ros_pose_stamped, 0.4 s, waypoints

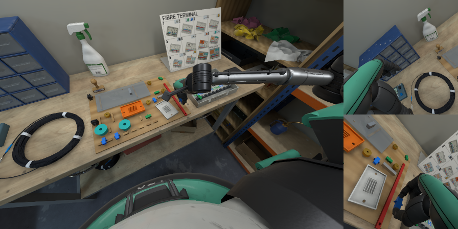R 419 -179 975, 3 -15 -99, 99 14 1, 10, tips 15 30 124, 15 65 125, 7 45 63, -10 42 56, -22 41 51. L 361 378 1302, 0 -1 -100, -99 -16 0, 96, tips 15 12 123, 21 -106 124, 4 -106 125, -13 -107 122, -28 -104 102. Base. Head -18 52. Camera 94 -23 1365, 54 -19 -82, -30 -95 2
right_pose: {position: {x: 0.4189, y: -0.1787, z: 0.9748}, orientation: {x: 0.652, y: 0.754, z: -0.045, w: 0.060}}
right_gripper: {position: 0.0099}
right_thumb: {thumb_x: 0.0150, thumb_y: 0.0300, thumb_z: 0.1239}
right_index: {index_x: 0.0154, index_y: 0.0648, index_z: 0.1248}
right_middle: {middle_x: 0.0066, middle_y: 0.0451, middle_z: 0.0628}
right_ring: {ring_x: -0.0099, ring_y: 0.0421, ring_z: 0.0563}
right_little: {little_x: -0.0216, little_y: 0.0415, little_z: 0.0512}
left_pose: {position: {x: 0.3609, y: 0.3779, z: 1.3015}, orientation: {x: 0.763, y: -0.647, z: 0.003, w: 0.002}}
left_gripper: {position: 0.0960}
left_thumb: {thumb_x: 0.0151, thumb_y: 0.0120, thumb_z: 0.1231}
left_index: {index_x: 0.0211, index_y: -0.1057, index_z: 0.1242}
left_middle: {middle_x: 0.0040, middle_y: -0.1062, middle_z: 0.1253}
left_ring: {ring_x: -0.0125, ring_y: -0.1069, ring_z: 0.1215}
left_little: {little_x: -0.0281, little_y: -0.1044, little_z: 0.1022}
base: {forward: 0.0000, left: 0.0000, turn_left: 0.000}
head: {pan: -0.307, tilt: 0.906}

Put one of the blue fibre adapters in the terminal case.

right_pose: {position: {x: 0.4440, y: -0.2787, z: 0.9721}, orientation: {x: 0.648, y: 0.753, z: -0.064, w: 0.094}}
right_gripper: {position: 0.0000}
right_thumb: {thumb_x: 0.0171, thumb_y: 0.0448, thumb_z: 0.1193}
right_index: {index_x: 0.0176, index_y: 0.0500, index_z: 0.1202}
right_middle: {middle_x: 0.0066, middle_y: 0.0446, middle_z: 0.0635}
right_ring: {ring_x: -0.0104, ring_y: 0.0416, ring_z: 0.0567}
right_little: {little_x: -0.0211, little_y: 0.0410, little_z: 0.0516}
left_pose: {position: {x: 0.3610, y: 0.3779, z: 1.3015}, orientation: {x: 0.763, y: -0.647, z: 0.003, w: 0.002}}
base: {forward: 0.0002, left: 0.0000, turn_left: 0.000}
